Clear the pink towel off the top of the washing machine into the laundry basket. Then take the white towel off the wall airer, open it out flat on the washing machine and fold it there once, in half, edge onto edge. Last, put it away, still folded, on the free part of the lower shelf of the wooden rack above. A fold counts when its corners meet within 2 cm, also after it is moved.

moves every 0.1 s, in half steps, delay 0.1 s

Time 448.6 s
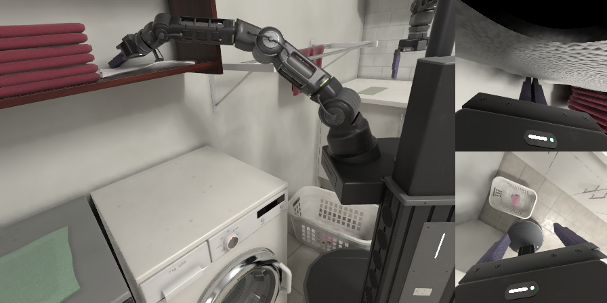C525 R696564521500600500599500489110e677489438 L392516483412536532466500406004e533513458

L495500494
L495500494
L495500494
hold
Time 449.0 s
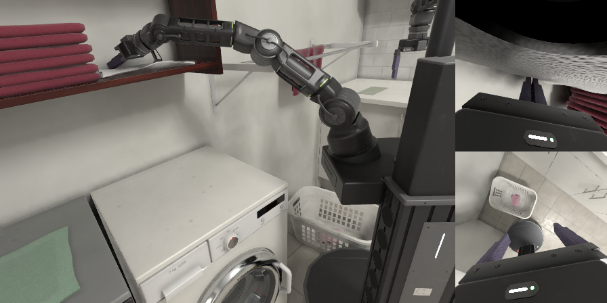C525 R696564521500600500599500489110e677489438 L390517482412536532466500406004e532515458

L500498497
hold
hold
hold
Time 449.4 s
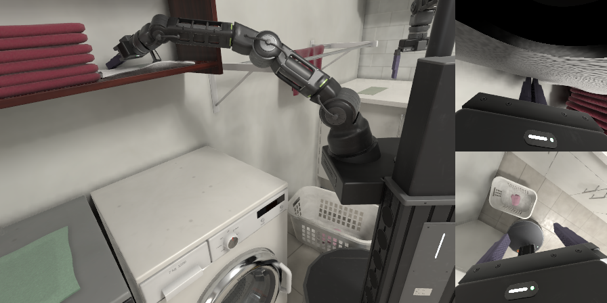C525 R696564521500600500599500489110e677489438 L390517482412536532466500406004e531516457

L503494497
L506488498
L513480497498502501500
L524472498498506501504
L541468505499514498500
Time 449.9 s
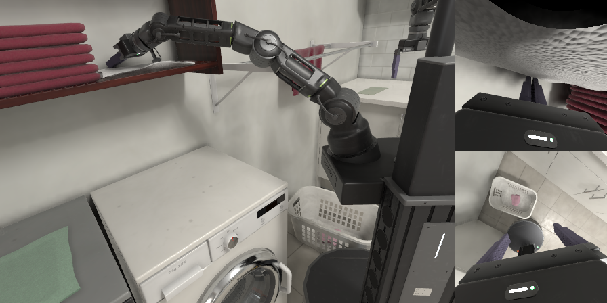C525 R696564521500600500599500489110e677489438 L391515482413536533465500406004e532515457

L555468514496520498512
L566474521494526499500
L571482527492530499514
L572488529490532500500
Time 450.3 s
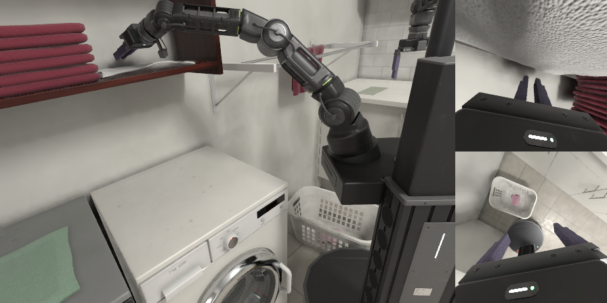C525 R696564521500600500599500489110e677489438 L402509485418537544452497412016e539507454

L574492530488532502513
L573494533488532502500
L575496534490534500510
L574500540491534502500
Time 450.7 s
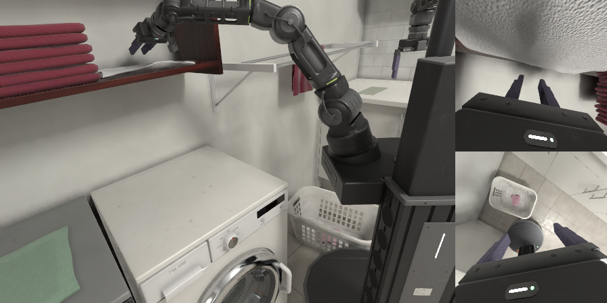C525 R696564521500600500599500489110e677489438 L417507492430541559433490427038e547500448

L574504546493534501507
L572506550493534501500
L565506548494530499500
L549506535497522500500
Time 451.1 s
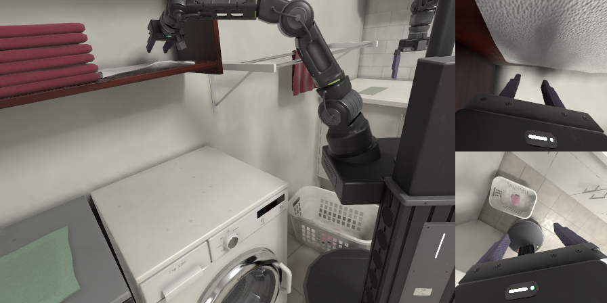C525 R696564521500600500599500489110e677489438 L433508502447544572416484448053e552497444

L533502522497516500500
L519500510
L507500502500502500503
hold
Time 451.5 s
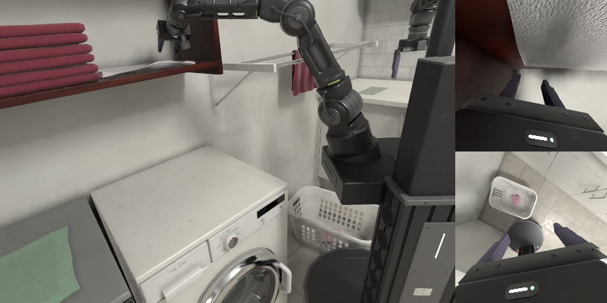C525 R696564521500600500599500489110e677489438 L440509508456546577410484459053e552496443

hold
hold
L503496497500500500503
hold
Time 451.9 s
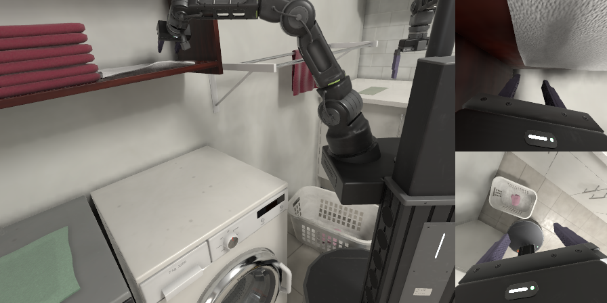C525 R696564521500600500599500489110e677489438 L440510508456545577410484459056e552496443

hold
hold
L500504503
L498512507
L496518511
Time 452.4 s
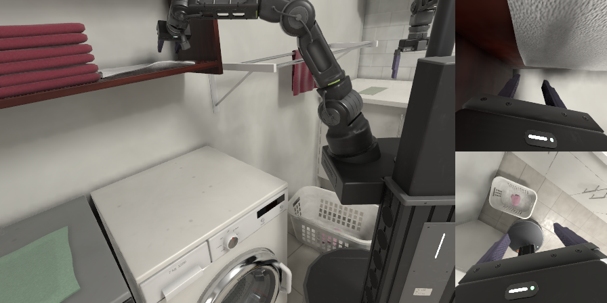C525 R696564521500600500599500489110e677489438 L440510509456545577410484459056e552496444

L497522513
L498522510
L500516503
L500512500
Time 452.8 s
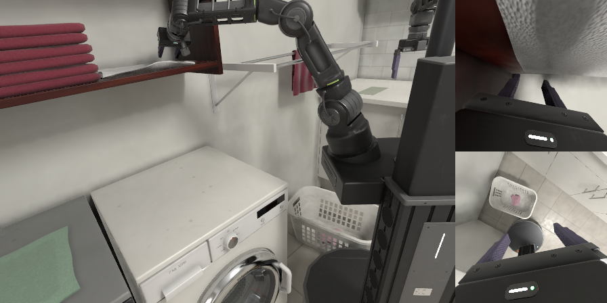C525 R696564521500600500599500489110e677489438 L439515511456545577410484459056e551497445

L497506497
L493504495
L492500494
L492498494
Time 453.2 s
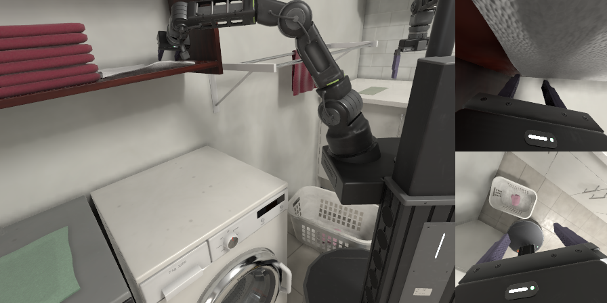C525 R696564521500600500599500489110e677489438 L438517511456545577410484459056e551497446

L492496491
L491496489
L491498492
L492498494
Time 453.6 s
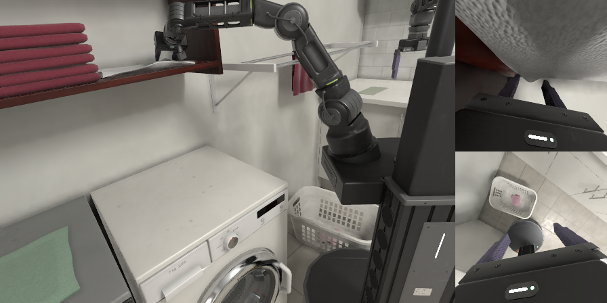C525 R696564521500600500599500489110e677489438 L435517510456545577410484459056e549499447

L495498494500500500497
L499498496
L500496497500500500508
hold
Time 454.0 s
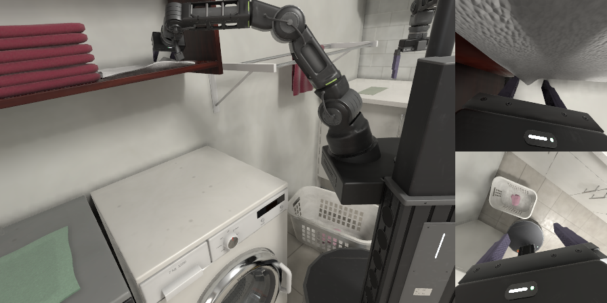C525 R696564521500600500599500489110e677489438 L434517509456546577410484459056e547500449

hold
hold
hold
hold
L506498501501500502500
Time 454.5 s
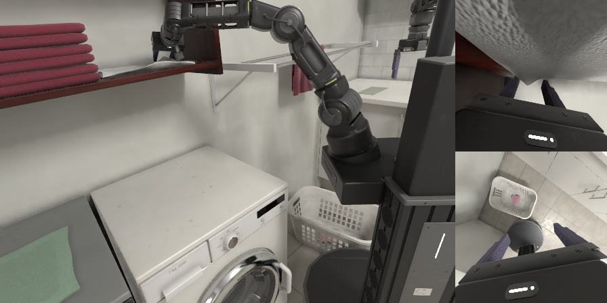C525 R696564521500600500599500489110e677489438 L434517509456546577410484459054e547500449

L510496502
L513492503
L511490501502500499500
L504484499502498496500
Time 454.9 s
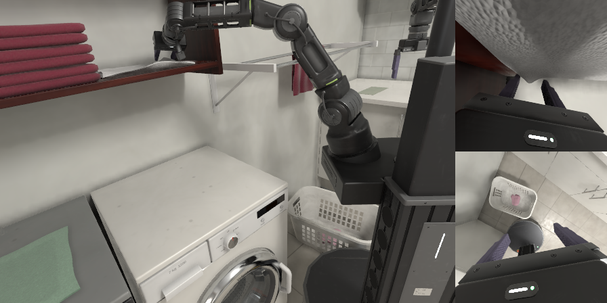C525 R696564521500600500599500489110e677489438 L435517510456545578410484459054e548499448

L499480496503496495500
L496484495503496495500
L496488495503496495500
hold
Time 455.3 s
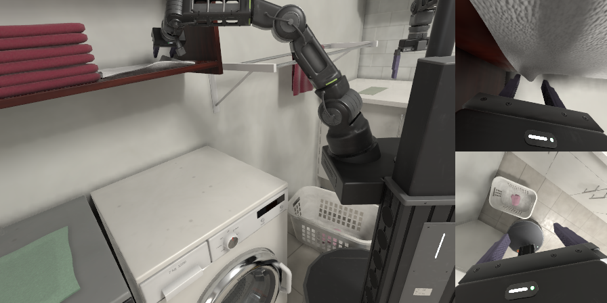C525 R696564521500600500599500489110e677489438 L434513509456545577411488456054e547500448

hold
hold
L499498496
L495500494498502501500
L492502494
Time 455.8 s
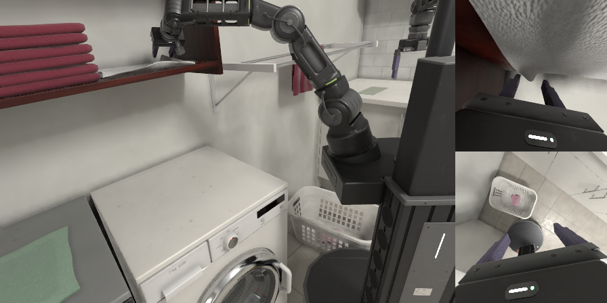C525 R696564521500600500599500489110e677489438 L434513509456545577411489456054e547500449

L492502494
L491504492501500502500
L492504494
L495506494
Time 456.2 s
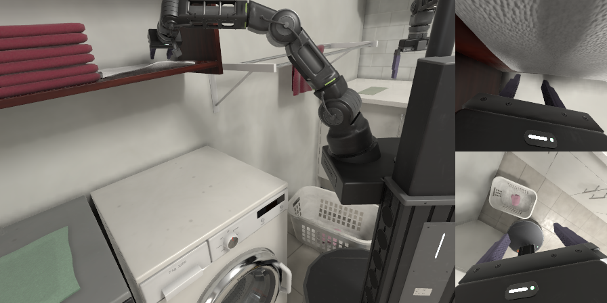C525 R696564521500600500599500489110e677489438 L431515508456545578411488456054e544502450

L496506495498500501500
L499504496
L500500497500502503500
L504490499498502504500
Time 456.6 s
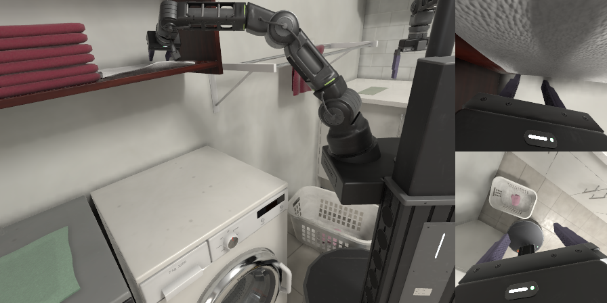C525 R696564521500600500599500489110e677489438 L430516507456545577411487457054e543503451

L507482502497502505497
L511476504498504507500
L514476504496504508488
L518480506497504505500
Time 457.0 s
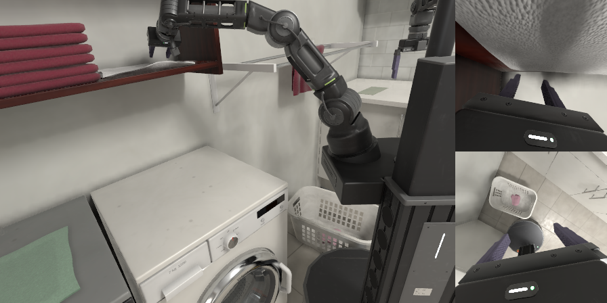C525 R696564521500600500599500489110e677489438 L431513508456545578410482459054e543503451

L519486508498502504478
L519492508
L519496505500500497482
L519498505502498496500
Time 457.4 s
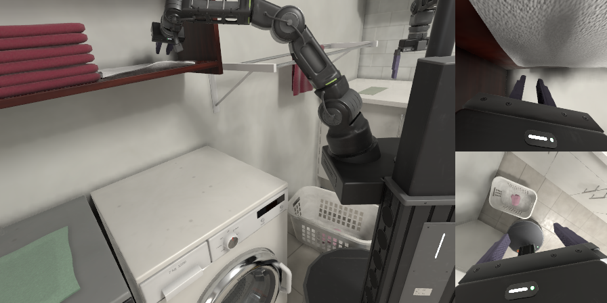C525 R696564521500600500599500489110e677489438 L435510510456545577410480460024e547500449

L518498506503498497489
L518498506
L515498503500500497500
hold
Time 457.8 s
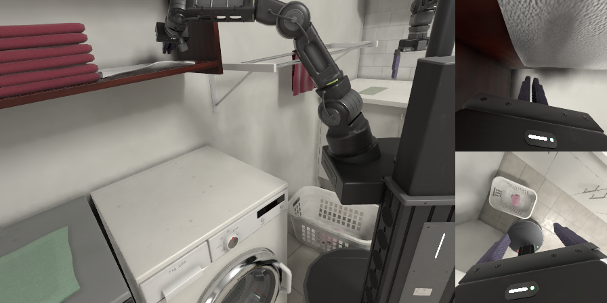C525 R696564521500600500599500489110e677489438 L439510512456545578410483459007e550498446

hold
hold
L504498499500502503505
L508498501500504503513
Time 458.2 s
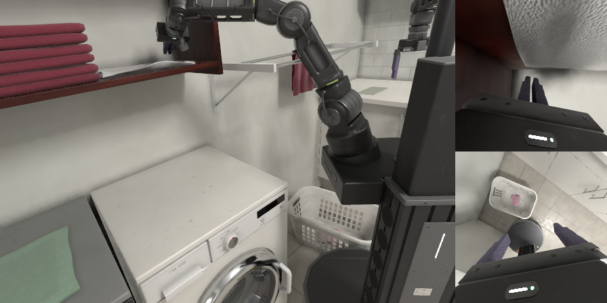C525 R696564521500600500599500489110e677489438 L439511512456545578410483459007e550498446

L508500501498508501500
L508502501498510501518
L508504501500508503500
L510504502500508503500
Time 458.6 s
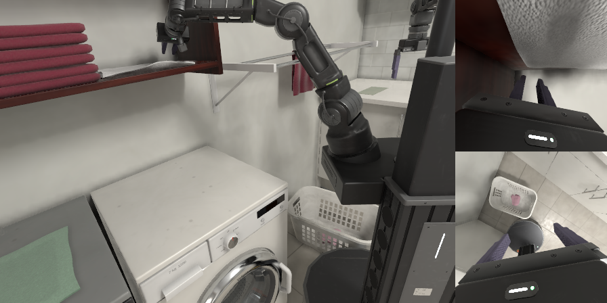C525 R696564521500600500599500489110e677489438 L440511512460545580408481465029e549498447

L511508501500506503500
L508516501
L508518501498502501500
L507516499498500501500
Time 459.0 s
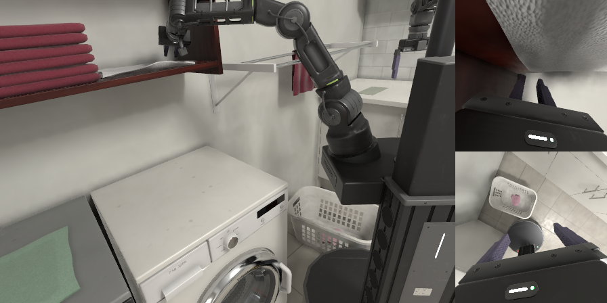C525 R696564521500600500599500489110e677489438 L442515513462545581407479468029e550498446

L503512497
L499506496498500501500
L495504494
L491500492
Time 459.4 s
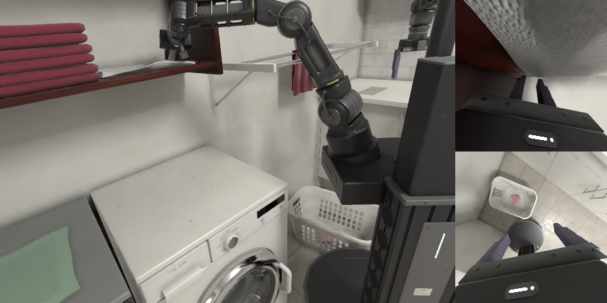C525 R696564521500600500599500489110e677489438 L441517513462546580408478469029e550498446

L490498490
L490498490
L488496492
L489496493
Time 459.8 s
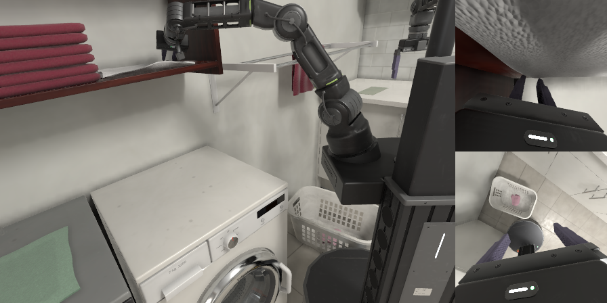C525 R696564521500600500599500489110e677489438 L438517511462546580408478468029e548499448

L493498495502500499500
L495498494503498497500
L498500494505496491500
L501498494507494484500
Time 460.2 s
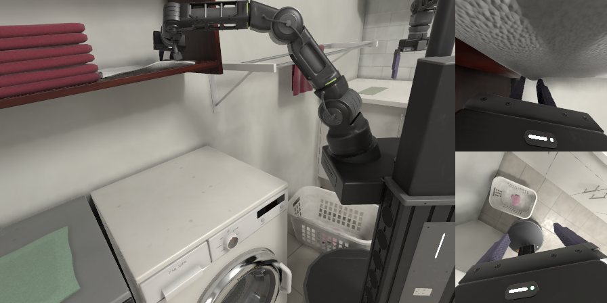C525 R696564521500600500599500489110e677489438 L436517510462545581407481467029e546501449

L500498497507494484500
L502500499505496488500
L500500497505496493500
L502498496502498499500
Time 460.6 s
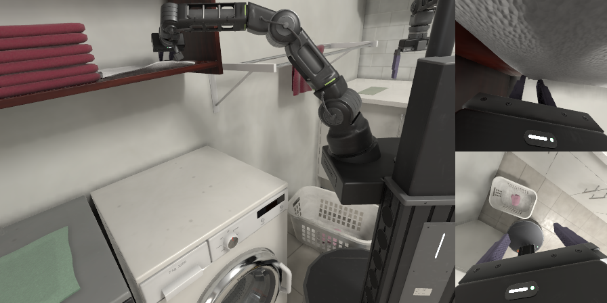C525 R696564521500600500599500489110e677489438 L436518510464545581407493463029e544502450

hold
hold
L504498499502500499505
L506498501500500497512
L508498501500502497500
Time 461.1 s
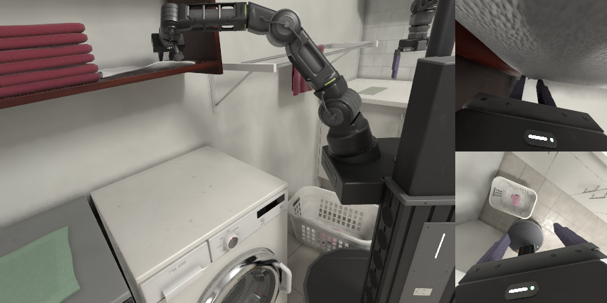C525 R696564521500600500599500489110e677489438 L436518510464545582408493463029e544502450

L511498501502502496519
L511498501502500496500
L508496501502500496509
L508496501503500495500
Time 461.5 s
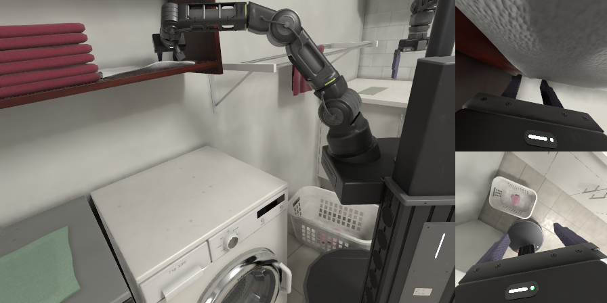C525 R696564521500600500599500489110e677489438 L438518511466546582407496463048e544502450

L508498501502500493504
L508496501502500493500
L507498499502500496500
L504498499
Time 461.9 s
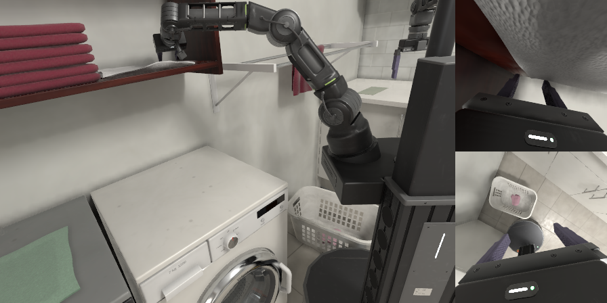C525 R696564521500600500599500489110e677489438 L439517511468546583407501463058e544502450

hold
hold
L503492497
L505484496500500500504
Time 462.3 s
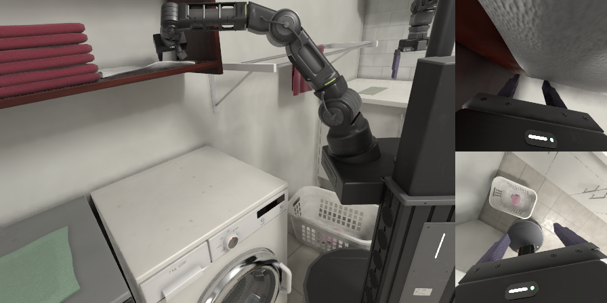C525 R696564521500600500599500489110e677489438 L439517511468546583407502463058e544502450

L508476491502498499500
L511470486502496499508
L513468484502496499500
L511472486502496499500
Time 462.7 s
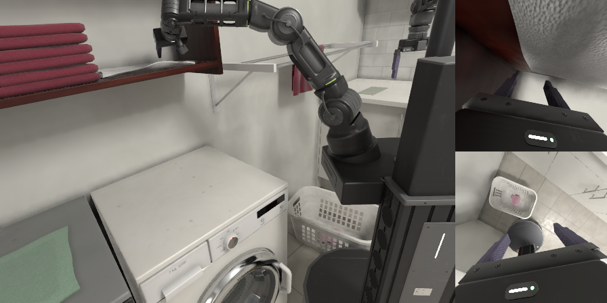C525 R696564521500600500599500489110e677489438 L441512509467545583408503461066e545501449

L508484491
L505494496
hold
hold
L499498498498498501492
